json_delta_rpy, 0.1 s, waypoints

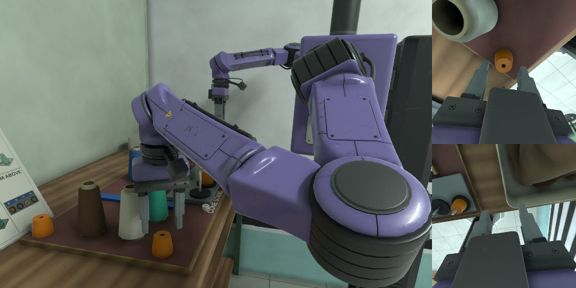R 455 -240 186, 0 0 -100, 18 -98 0, 50. L 326 370 77, 0 0 -100, -77 -64 0, 51. Base. Camera 62 762 341, 37 -90 -23, -92 -38 3

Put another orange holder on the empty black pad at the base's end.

{"right": {"position": {"x": -0.7, "y": 0.8, "z": 0.2}, "rotation": {"roll": 0.2, "pitch": 0.0, "yaw": -0.4}}, "left": {"position": {"x": 0.0, "y": 0.0, "z": -30.0}}}
